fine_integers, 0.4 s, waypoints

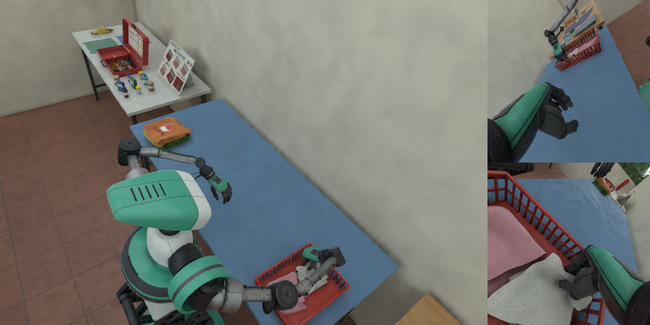R 577 -239 38, 1 -3 -100, -17 99 -3, 5, tips 18 30 124, 22 50 126, 5 48 126, -13 48 122, -28 49 109. L 391 233 141, 7 -15 -99, -41 89 -17, 28, tips 15 -25 124, 21 -69 125, 4 -69 125, -13 -69 122, -27 -71 110. Base. Camera -149 -605 1395, 44 56 -70, 83 -56 7
57717,-23925,3775,-2613,31254,-478,473,1791,2954,12418,2180,5018,12563,470,4835,12616,-1293,4764,12199,-2752,4943,10947,39122,23339,14128,-6631,30200,-2586,2830,1529,-2543,12415,2085,-6867,12543,423,-6879,12482,-1263,-6875,12161,-2737,-7122,10962,0,0,0

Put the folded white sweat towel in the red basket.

57734,-23867,3732,-2617,31319,-363,2001,1559,2562,12364,2145,6764,12640,285,6553,12538,-1298,6971,12210,-2866,7069,11009,39129,23334,14125,-6632,30199,-2588,2823,1524,-2553,12415,2087,-6885,12523,426,-6874,12486,-1196,-6896,12142,-2772,-7065,10933,0,-6,1
